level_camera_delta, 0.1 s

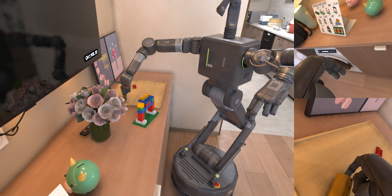R -176 659 1239, 0 100 0, -24 0 97, 38, tips 15 11 117, 15 82 117, 7 44 63, -10 42 56, -22 41 51. L 392 365 547, 0 100 0, 84 0 54, 77, tips 15 0 124, 24 -93 126, 6 -93 125, -10 -40 66, -21 -39 60. Base. Camera 692, 0 47 88, 100 0 0

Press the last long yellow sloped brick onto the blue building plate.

R500473499500498500485t502529494i504473492m500500500r500499500l500500500 L500500500500500500499t500500500i500499500m500500500r500500499l500500500 B500500500
